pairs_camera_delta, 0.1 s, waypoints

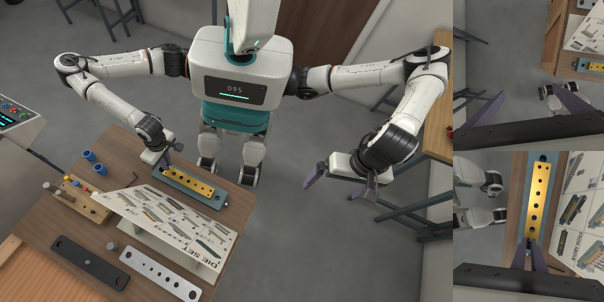R -235 56 895, -4 48 88, -46 77 -44, 12. L 298 110 649, -4 48 88, -98 -19 6, 128. Base. Camera 910, 4 -48 -88

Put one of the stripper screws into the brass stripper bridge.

R: position x=+0 y=+3 z=+5 rotation rx=+0.0 ry=+0.4 rz=+0.1 grip=-12 | L: position x=+0 y=+0 z=+0 | base forward=+0 left=+0 turn_left=+0.0
